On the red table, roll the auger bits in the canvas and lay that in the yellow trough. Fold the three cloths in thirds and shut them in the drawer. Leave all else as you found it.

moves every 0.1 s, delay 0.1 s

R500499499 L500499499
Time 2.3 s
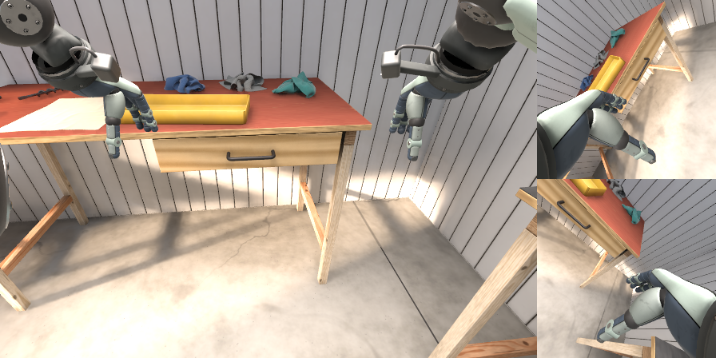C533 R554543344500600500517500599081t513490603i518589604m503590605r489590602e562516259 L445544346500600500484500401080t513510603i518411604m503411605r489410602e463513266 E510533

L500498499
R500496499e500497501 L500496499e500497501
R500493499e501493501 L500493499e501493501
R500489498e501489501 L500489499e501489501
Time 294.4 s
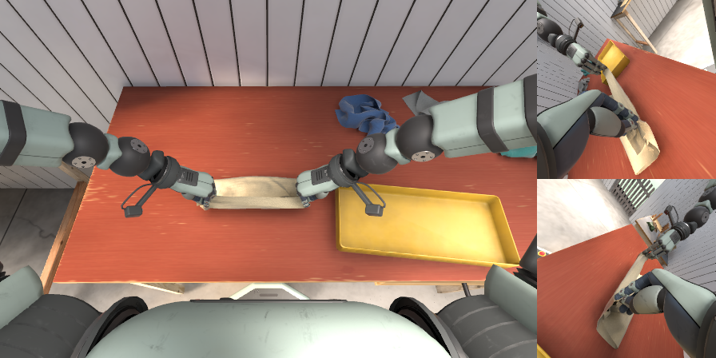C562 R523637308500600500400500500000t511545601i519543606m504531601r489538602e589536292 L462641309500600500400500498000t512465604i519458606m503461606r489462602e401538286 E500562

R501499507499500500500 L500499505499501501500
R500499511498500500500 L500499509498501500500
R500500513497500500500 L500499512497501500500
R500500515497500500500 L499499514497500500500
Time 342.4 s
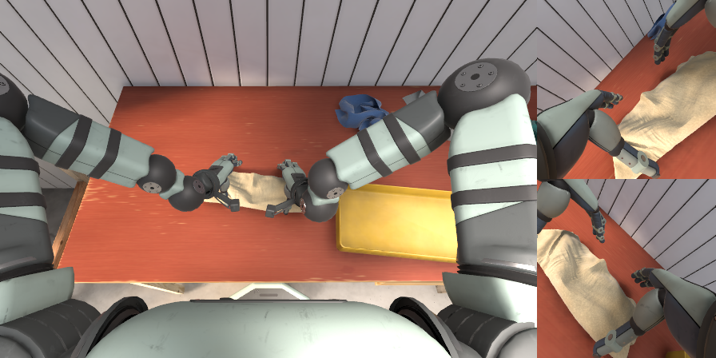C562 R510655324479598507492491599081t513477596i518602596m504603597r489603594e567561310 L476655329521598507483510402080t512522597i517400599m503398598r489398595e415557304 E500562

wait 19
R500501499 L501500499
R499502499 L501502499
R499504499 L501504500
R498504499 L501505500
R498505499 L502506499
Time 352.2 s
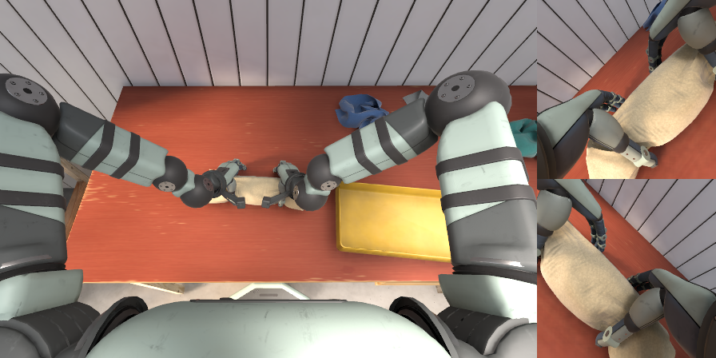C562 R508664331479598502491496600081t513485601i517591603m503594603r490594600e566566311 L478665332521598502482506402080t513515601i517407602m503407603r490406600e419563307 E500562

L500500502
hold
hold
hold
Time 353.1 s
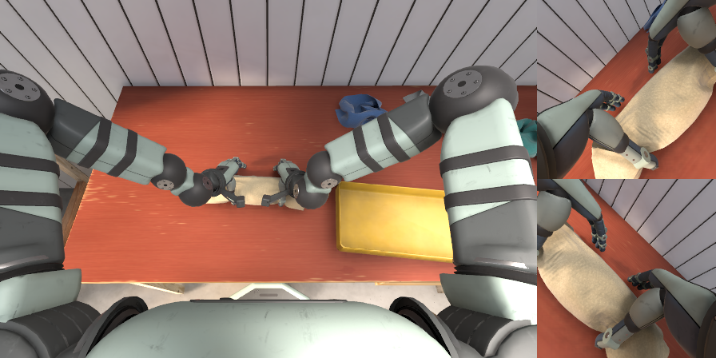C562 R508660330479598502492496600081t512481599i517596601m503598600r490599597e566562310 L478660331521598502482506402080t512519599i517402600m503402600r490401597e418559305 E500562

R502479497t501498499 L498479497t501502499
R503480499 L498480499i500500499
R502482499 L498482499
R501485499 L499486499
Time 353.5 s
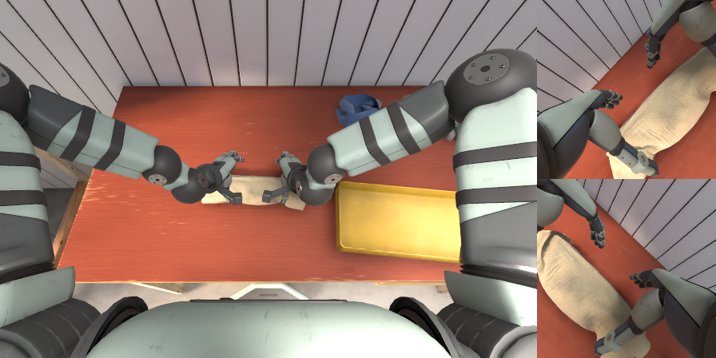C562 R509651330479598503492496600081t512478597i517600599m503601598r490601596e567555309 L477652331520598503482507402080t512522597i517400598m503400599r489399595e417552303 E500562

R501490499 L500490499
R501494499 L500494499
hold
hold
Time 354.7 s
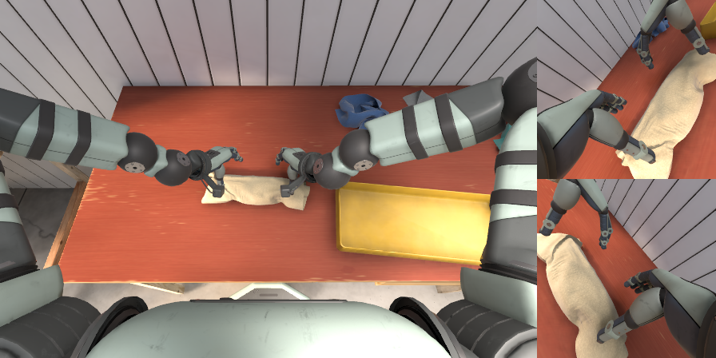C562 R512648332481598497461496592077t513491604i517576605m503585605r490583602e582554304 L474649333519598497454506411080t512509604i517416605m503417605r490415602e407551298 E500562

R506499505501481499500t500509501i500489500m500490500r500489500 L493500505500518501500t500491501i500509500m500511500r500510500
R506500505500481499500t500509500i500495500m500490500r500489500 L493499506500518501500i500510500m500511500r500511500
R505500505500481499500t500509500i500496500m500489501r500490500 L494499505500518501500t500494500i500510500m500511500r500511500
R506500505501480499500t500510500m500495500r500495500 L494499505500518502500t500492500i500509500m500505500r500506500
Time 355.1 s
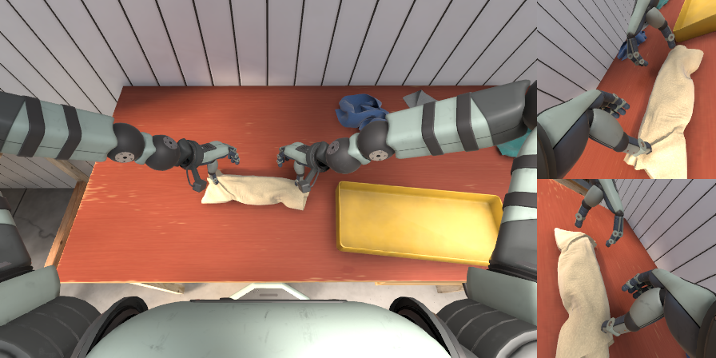C562 R514648335484598492438496578055t513502605i517567605m503572605r490570602e587554302 L471649336516598492433505426058t512499605i517428606m503430606r490428602e406550296 E500562

R506500505501480499500t500511500m500495500r500496500 L494500505500518502500t500490500i500504500m500504500r500505500
R506500505500481499500t500505500m500496500 L494499505500518501500t500490500i500503500r500504500
R505500504500481499500t500504500 L494500504500518501500t500497500i500503500m500503500
R505500504500481499500t500502500i500498500m500499500 L494500504500517501500t500502500i500502500m500501500r500501500
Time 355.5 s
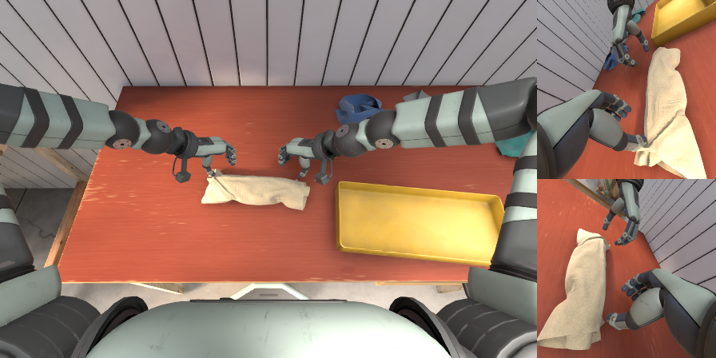C562 R517648337488599489418497557043t513511605i517566605m503566605r490566602e587554301 L468649338511599489416504446043t512489605i517434606m503434606r490433602e407550297 E500562

R505500504501481498500t500509499i500494499m500498499 L494500505500517501500t500500499r500501500
R505500504501481499500t500501500i501500500m500499500 L494499505500518501500t500497500i500501500
R505500505500481499500e492504505 L494499505500518501500t501488499i500506499m500503499
R506500505500481499500 L494499505501518502500t500498500i501500500m500499500
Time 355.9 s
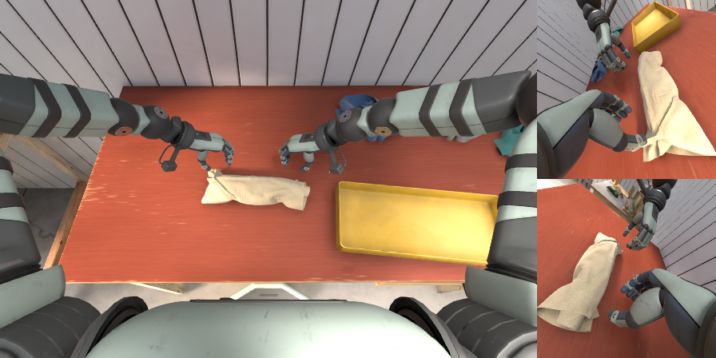C562 R519649339493599487406498533038t513514604i518564605m503565605r490566602e584554303 L465649340507599486405502469039t513487605i517436605m503435605r490434602e412551300 E500562

R505500504500482499500 L494500504501517502500m500499500
R505500503500483499500 L495500504500516501500t500503500i500496500
R504500503500484499500 L495499503500514501500
R503499502501488499500 L496499502500512501500
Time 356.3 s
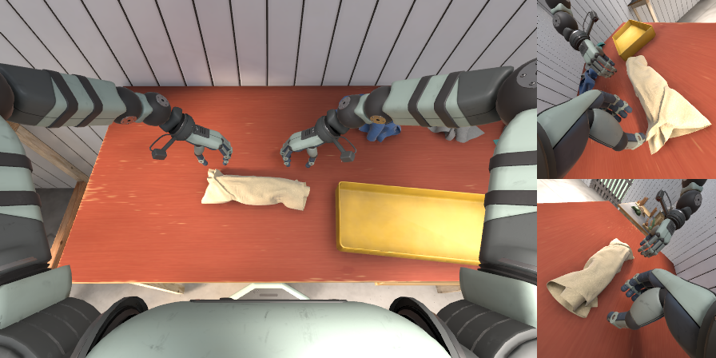C562 R521649341498599486400499508040t513513605i518565605m503565605r490566602e579555305 L463649342502599486400501492040t513487604i518435605m503434605r490434602e416552303 E500562

R502499501501491499500 L497499501500509501500
hold
L500499499500501500500
hold
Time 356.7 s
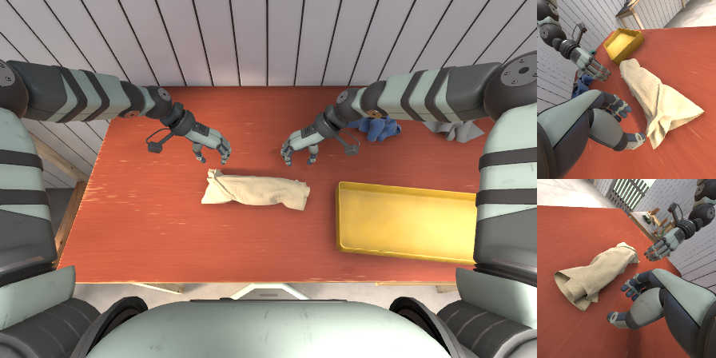C562 R522649341500599486400500500040t513513605i518565605m503565605r490566602e577555306 L462649343500599486400500500040t513487604i517434605m503434605r490434602e418552304 E500562

hold
R499501499500503500500t500502500i500498500m500498500r500498500 L504501499t500502500i500499500m500498500r500498500
R497503498501506501500t500505500i500495500m500495500r500495500 L508503498501500500500t500505500i500495500m500495500r500495500
R496504497501509502500i499497500m500499500 L512504498502500500500t500509500i500492500m500492500r500491500
R495504496501512502500t500501500i500499500m500499500r500499500 L515505497503500500500t500511500i500489500m500490500r500489500
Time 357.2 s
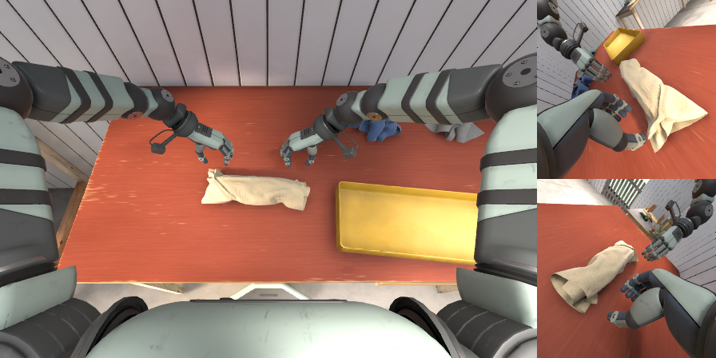C562 R521650341498599487400499508033t513516605i518562605m503562605r490562602e579556305 L465650343500599487400500500048t513491604i517430605m503430605r490430602e420553304 E500562

R494505496502513502500t500500499i500499500r500499500 L516505497t500511500i500490500m500489500r500489500
R493506496502513502500t500507498i500495499m500497499 L517506498502500500500i500493500r500493500
R493506496502513502500t500501500i500499500m500499500 L516506498502500500500m500496500
R493506496502513502500t500504500i500498500m500499500 L516506497503500500500e506507504
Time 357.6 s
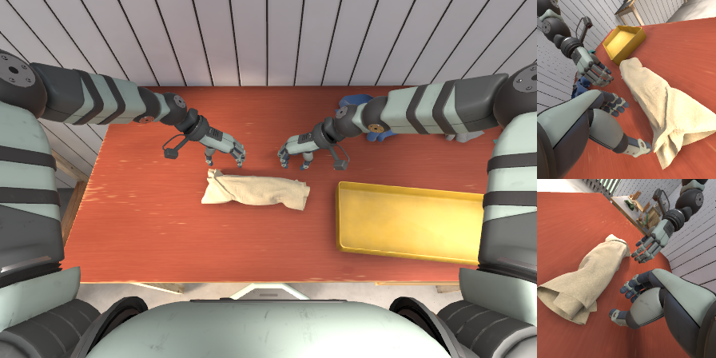C562 R517653340493599490404496526027t513520603i518559605m503561605r490561602e582558305 L471653342500599490400500500069t513502604i517420605m503419605r490419602e423554306 E500562

R494508496502512501500t500498501i500502500 L515507497
R495510495502511501500i500501500 L514508497502500500500
R497511495501509502500 L510511496502500500500
R499512496501507502500 L506514495
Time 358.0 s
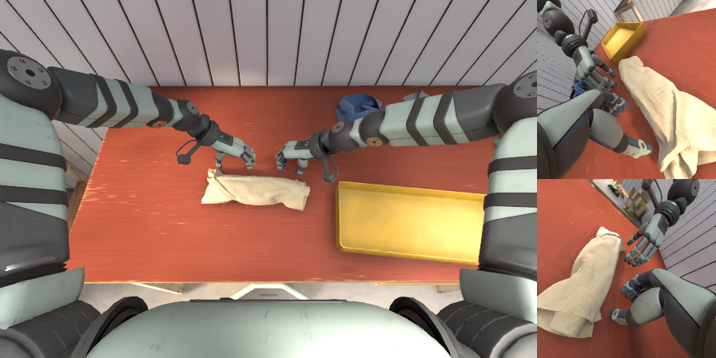C562 R515657339490599494409493541030t513519604i518561605m503561605r490561602e584561304 L477656342500600493400500500070t513502604i517420605m503419605r490419602e425557307 E500562

R500511496501506501500 L503515495502500500500
R500510497501505501500 L502513495
R500507497 L501510495
R500505498500502500500 L500507496
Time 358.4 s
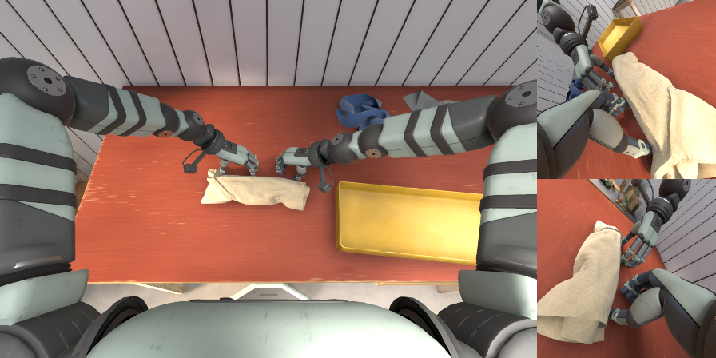C562 R515661338488599496412491547030t513519604i518561605m503561605r490561602e584564304 L478662340500600495400500500070t513502604i517420605m503419605r490419602e426560308 E500562

R500503498 L500503498
hold
R500499499501500500500
hold
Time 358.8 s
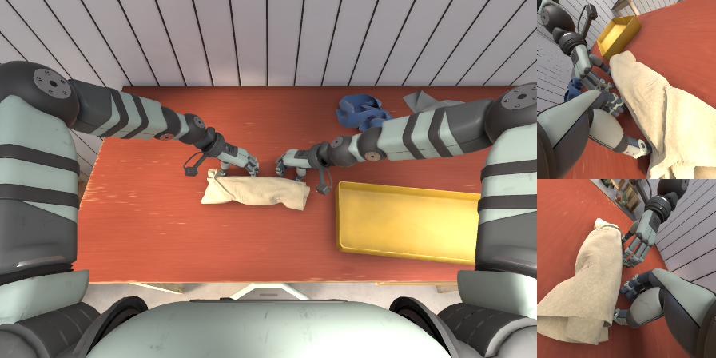C562 R515662338488599496413491548030t513519604i518561605m503561605r490561602e584565305 L478663340500600495400500500070t513502604i517420605m503419605r490419602e426561309 E500562

hold
L500500499
R500500499
R500501499 L500501499
L500501499
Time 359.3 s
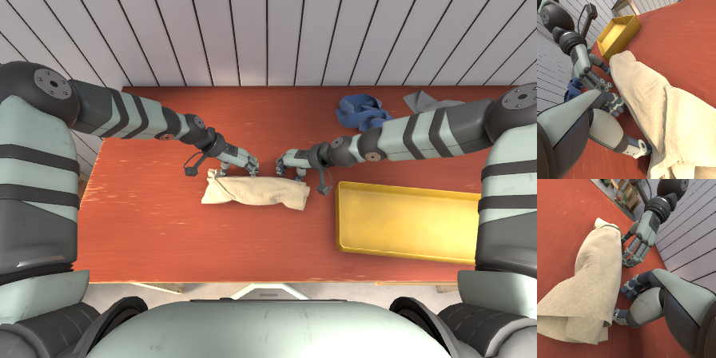C562 R515662338488599496413491548030t513519604i518561605m503561605r490561602e584565305 L478663340500600495400500500070t513502604i517420605m503419605r490419602e426561309 E500562

R499501499 L500501499
R499501499 L500501499
R500502498 L500501498
R500501499 L500501498
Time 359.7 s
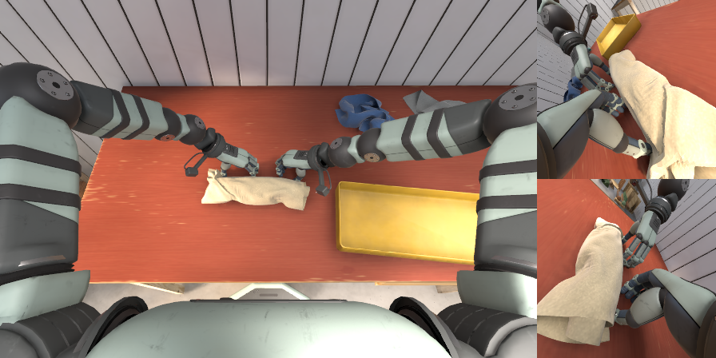C562 R515663338488599496413491548030t513519604i518561605m503561605r490561602e584566305 L478664340500600495400500500070t513502604i517420605m503419605r490419602e427562309 E500562

R500501499 L500502498
R499501499
L499502499
R500501499 L499502499500500500500
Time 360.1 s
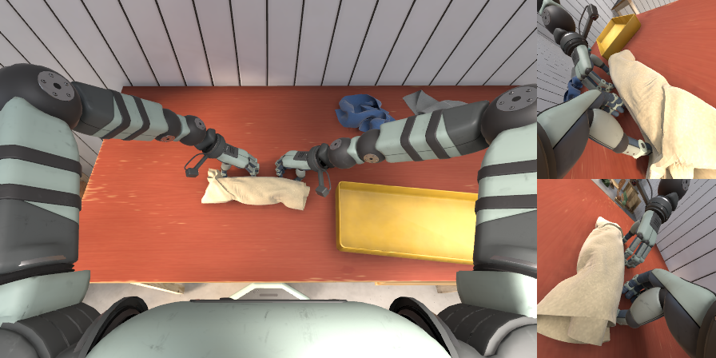C562 R515663338488599496413491548030t513519604i518561605m503561605r490561602e584566305 L478664340500600495400500500070t513502604i517420605m503420605r490419602e427562309 E500562

hold
hold
hold
Rt500499500 L499501498502499500500
R500501499 L499502498505499500500m500499500
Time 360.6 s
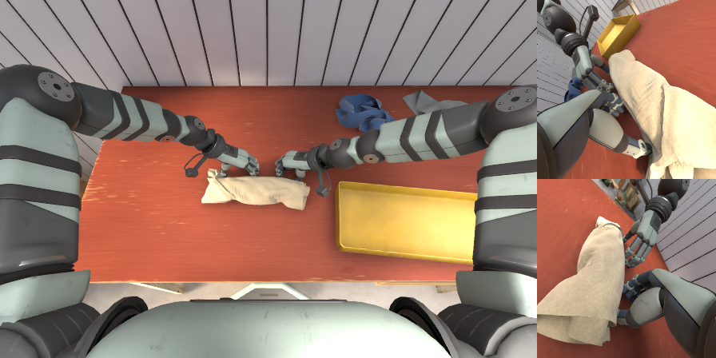C562 R515664338488599496413491548030t513519604i518561605m503561605r490561602e584566305 L478664340501600496400501500070t513502604i517420605m503420605r490419602e426562309 E500562

L499501498506500500500
L499501498506500500500
R500502499 L499501498506500499500
L499501499506500499500
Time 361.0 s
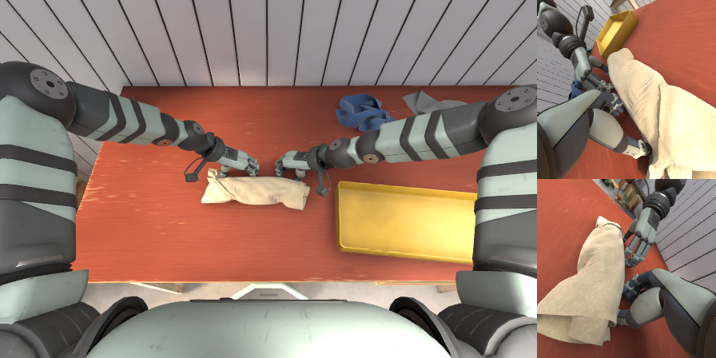C562 R515664338488599496413491548030t513519604i518561605m503561605r490561602e583567305 L478665340501600505400501500070t512502604i517420605m503419605r490419602e425560308 E500562

R500502501 L499502500504500499500
R500501503t500498501 L499501501502500500500
R501502505 L499501502m500501500
R501502506 L499502503
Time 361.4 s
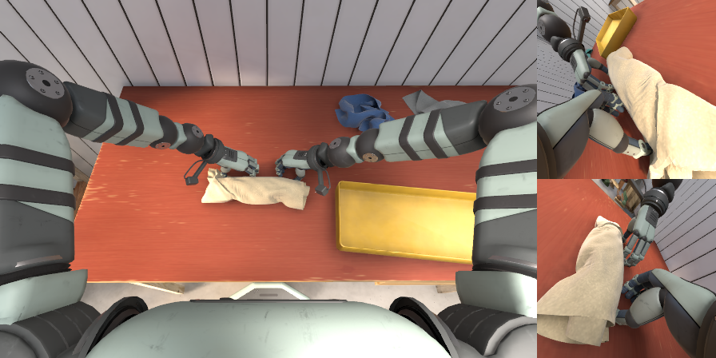C562 R515664339488599496413491548031t515517605i518561605m503561605r490561602e583567306 L478665341501600509400501500070t513503604i517420605m503419605r490419602e425560309 E500562

R501502505t497499500 L500501503t499499501
R501502505t496500500 L500501502
R501502505t495500500 L500501502
R501502506 L499501503t499498500
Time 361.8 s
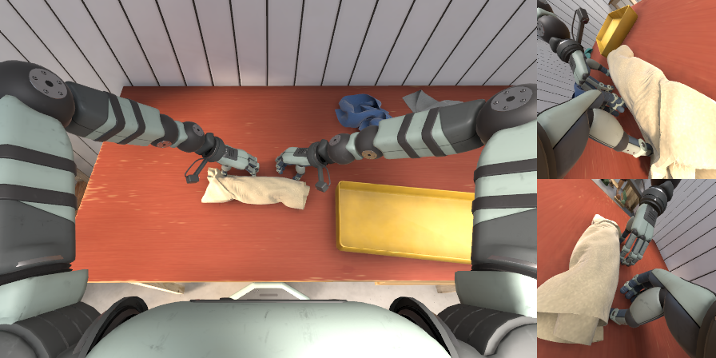C562 R515664341488599496413491548031t515517605i518561605m503561605r490561602e582567306 L478665342501600509400501500071t513503605i517420605m503420605r490419602e425560309 E500562

R501502506 L499502503i500501500m500501500r500501500
R501502505t495500499 L499501503t500491501i500506501m500503500r500504500
R500502505 L500501502t500483501i500510501m500506500r500507500
R501502506t496501499 L500501503t499499500i500498500m500499500r500499500
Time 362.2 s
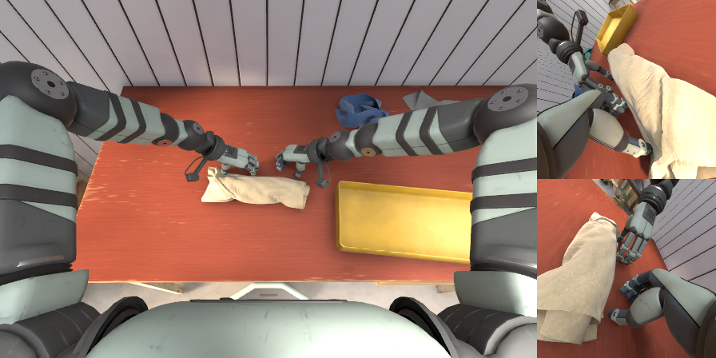C562 R515664344488599496413492548031t512517604i518561605m503561605r490561602e582567307 L478664343501600509400501500063t513499605i517424606m503422605r490423602e426561309 E500562

R501501506 L500501502
R501501505 L500502502t499506499
Lt499505499
Rt498500501 L499501500t499504499
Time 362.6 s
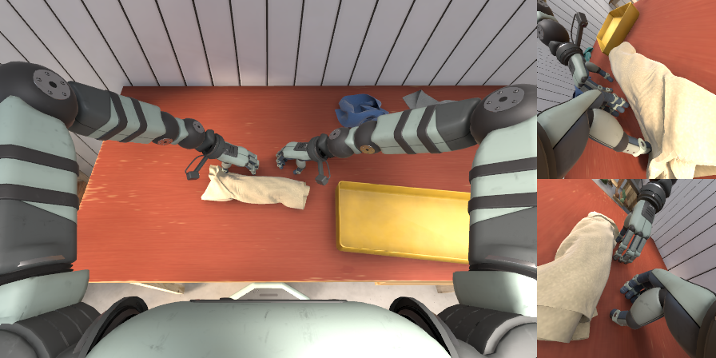C562 R516664345488599496413492548030t511518604i518561605m503561605r490561602e581567307 L478664344501600509400501500069t513501605i518419606m503420605r490420602e426561309 E500562

hold
hold
Rt499500500
hold
R500499499499500500500
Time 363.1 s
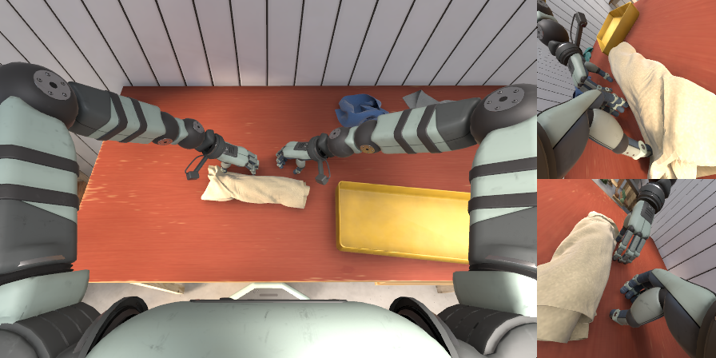C562 R516664345488599496413492548030t511518605i518561605m503561605r490561602e581567307 L478665344501600509400501500071t512504604i518419606m503420605r490419602e426561309 E500562

R500498498498500500500t500499500 Lt501500500
R499496497497500501500 Lt501499500
R499494495496500501500t502499500
R500494493496500500500
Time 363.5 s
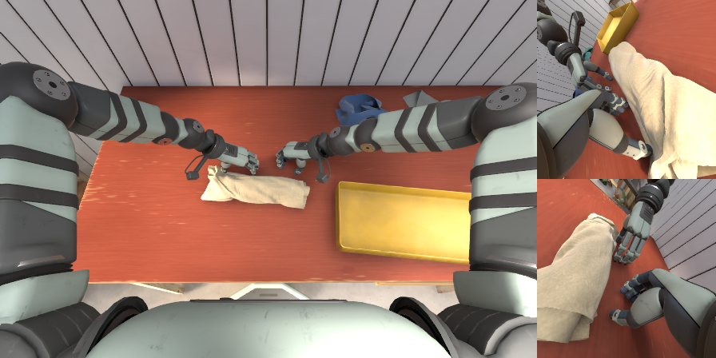C562 R516662344487599491413493548031t511518605i518561605m503561605r490561602e581566306 L478665344501600509400501500071t513504604i518419606m503420605r490419602e426561308 E500562

R500497491497500500500t501500500 Lt500498501
R500499490498500500500
R500499489
R500499489499500500500
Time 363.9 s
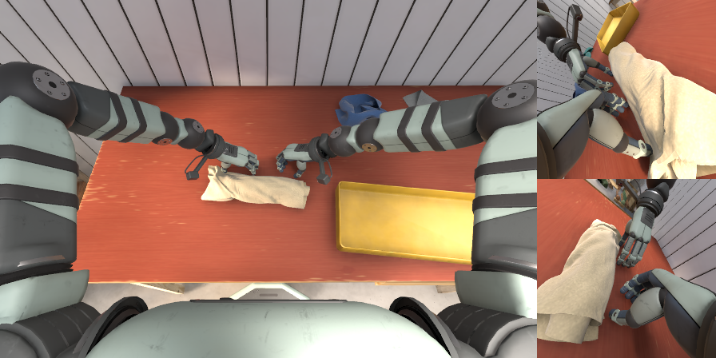C562 R516662340488599488413495549031t512518605i518561605m503561605r490561602e582565306 L478665344501600509400501500071t512503604i518419606m503420605r490419602e426561309 E500562

R499500490499500500500 Lt501498500
R499500491499500500500
R500500491499500501500
R501501492 Lt501497501
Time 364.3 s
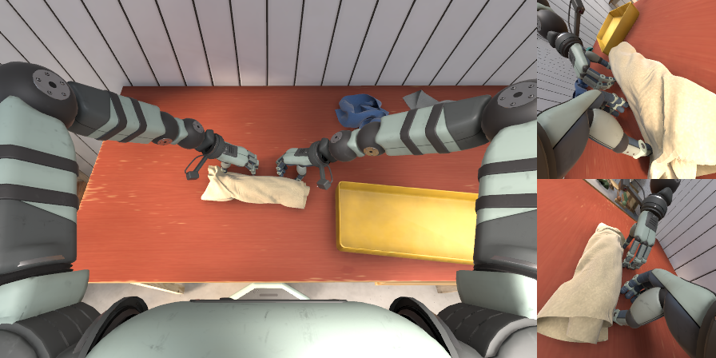C562 R515662337487598487413495549031t512518605i518561605m503561605r490561602e583565305 L478665344501600509400501500070t512503604i518419606m503420605r490419602e426561309 E500562

R501503495501501502500
R500502498501501502500
R500501499
Lt501497500
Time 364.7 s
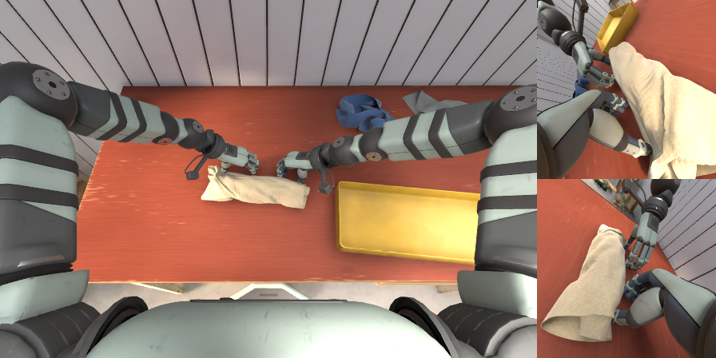C562 R515663336485598488413493549031t512518605i518561605m503561605r490561602e584566305 L478664344501600509400501500070t512503605i518419606m503420605r490419602e426561309 E500562

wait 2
R500500499
R500501499
hold
R500501499
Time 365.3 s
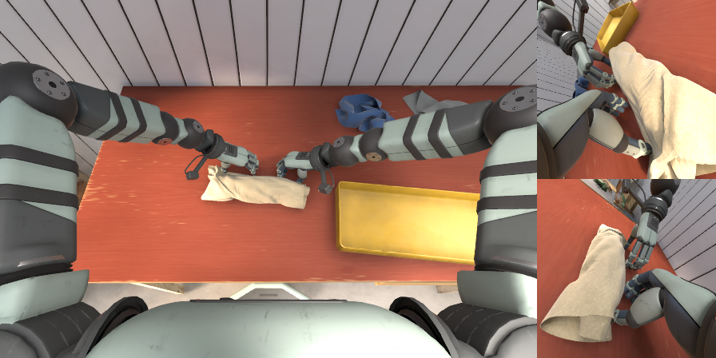C562 R515663336485598488413493549031t512518605i518561605m503561605r490561602e584566305 L478665344501600509400501500070t513502604i518419606m503420605r490419602e426561309 E500562

R500502499
hold
R499502498
hold
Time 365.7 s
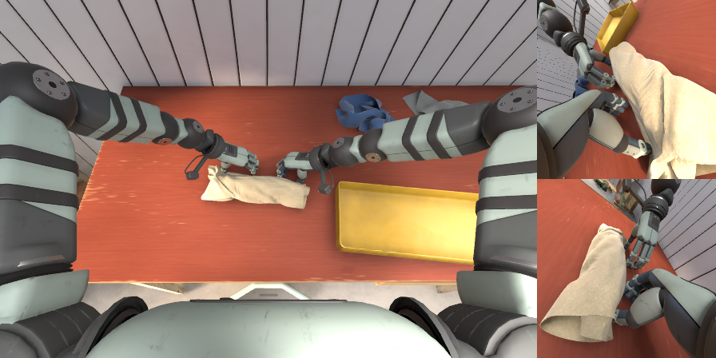C562 R515663336485598488413493549031t513518605i518561605m503561605r490561602e584567305 L478665344501600509400501500070t513502604i518419606m503420605r490419602e426561309 E500562

hold
R500502499t500501500
Lt501497501
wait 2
R500502500t501501500
R501502502
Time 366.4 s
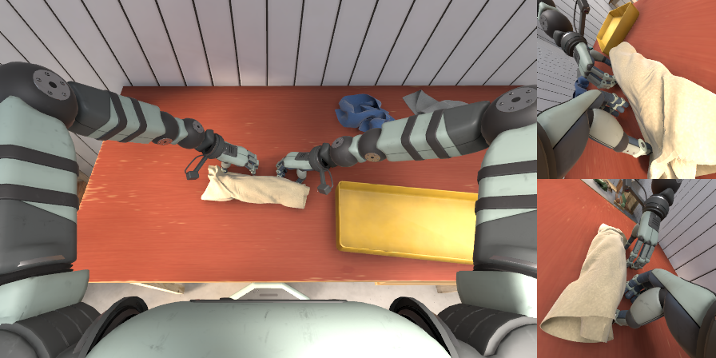C562 R515663336485598488413493549031t512517604i518561605m503561605r490561602e584567305 L478664344501600509400501500070t513502605i518419606m503420605r490419602e426561309 E500562

R501502503
R500501504
R500501505t498502500
R500502505
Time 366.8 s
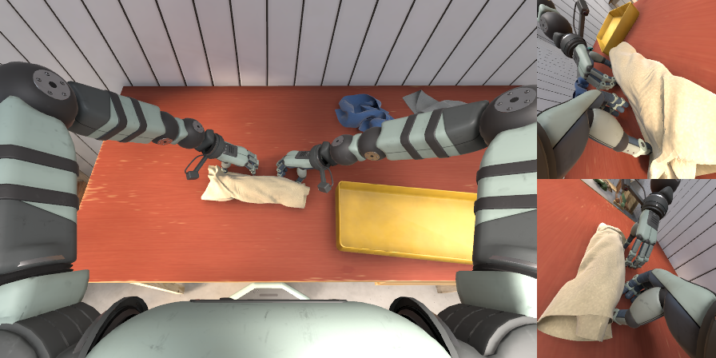C562 R515664337485598487413493549030t515518604i518561605m503561605r490561602e583567306 L478664344501600509400501500069t513502605i518419606m503420605r490419602e426561309 E500562

R501502505t497501500 Lt501498500
R501502505
R501502505
R501502505t496499500
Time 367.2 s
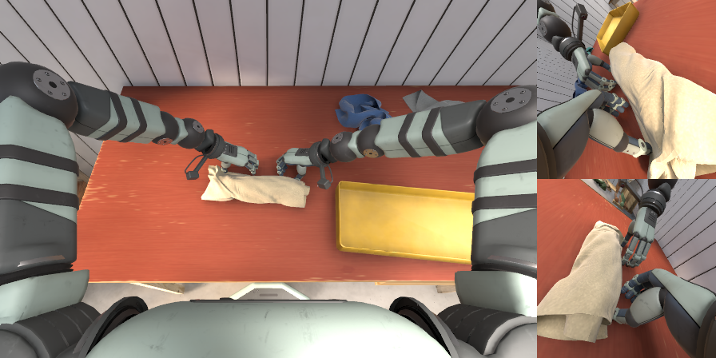C562 R516664340485598487413493549029t514519604i518561605m503561605r490561602e583567306 L478665344501600509400501500069t513502605i518419606m503420605r490419602e426561309 E500562

R501502505
R501502504
R501502504t496498500
R501502505t495498500
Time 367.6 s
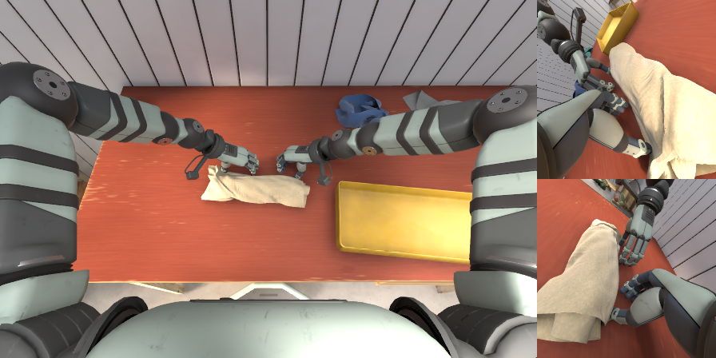C562 R516664342485598487413493549029t514519604i518561605m503561605r490561602e582568306 L478665344501600509400501500070t513502604i518419606m503420605r490419602e426561309 E500562

R501502506
R501502505
R501502505
R501502505
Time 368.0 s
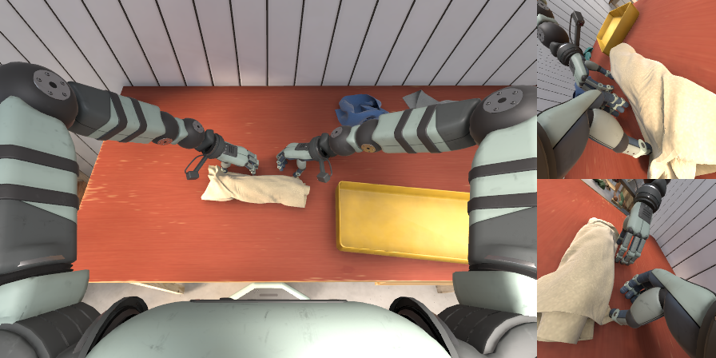C562 R516664344485598487413493549030t512518604i518561605m503561605r490561602e581568307 L478665344501600509400501500070t513502604i518419606m503420605r490419602e426561309 E500562

R501502505
R501502504
R501502503
Rt498498500
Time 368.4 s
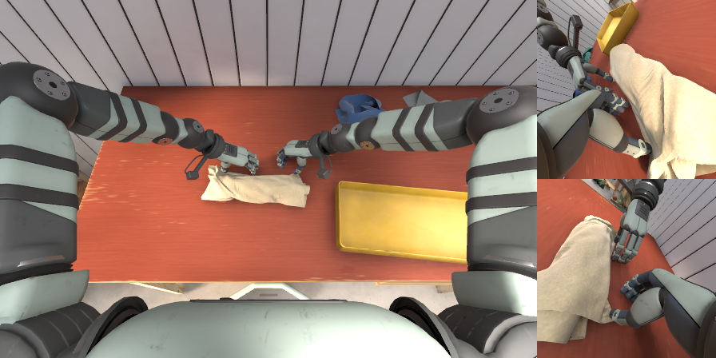C562 R516664346485598487413493549030t512518604i518561605m503561605r490561602e580568307 L478665344501600509400501500070t513502604i518419606m503420605r490419602e426561309 E500562

hold
hold
R501502501 L500501500
R501502502
R501502503 L500501501
